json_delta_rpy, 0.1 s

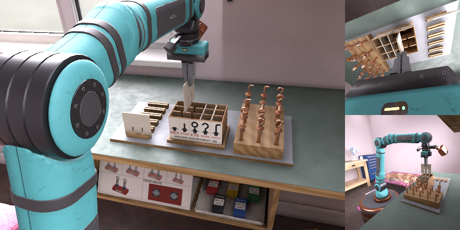R 736 -85 209, 0 0 -100, 15 99 0, 2. Base. Camera -90 -241 613, 82 21 -53, 21 -98 -6

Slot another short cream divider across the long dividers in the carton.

{"arm": {"grip": 0.00}}
